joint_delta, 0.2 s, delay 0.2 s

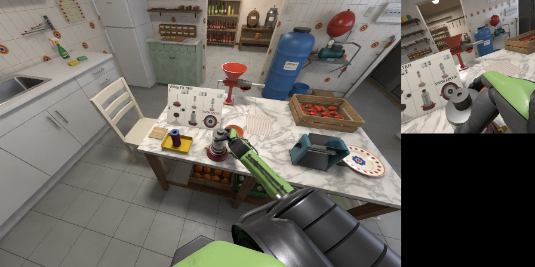R joints -6 36 107 -50 106, 542 -370 981, 71 30 -64, 39 -92 -1, 78, tips 15 2 125, 23 94 126, 6 94 125, -10 43 55. Torso joints 812. Base. Camera 122 -36 1566, 61 -30 -74, -44 -90 0

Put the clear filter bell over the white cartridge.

R497489473534487485t502520500i500492501m500489499r500500500
